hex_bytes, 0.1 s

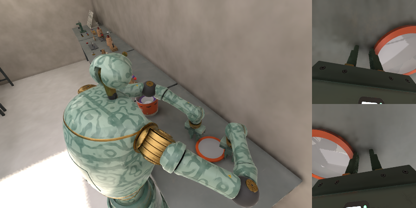R 299 843 516, 1 100 -2, 75 -2 -67, 29. L 136 843 663, 0 100 1, 75 1 -67, 29. Base. Camera 1621, -7 63 77, 99 12 0

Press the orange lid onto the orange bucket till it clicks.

8047F1786800800800BA08047F178B800800800BA9800800800
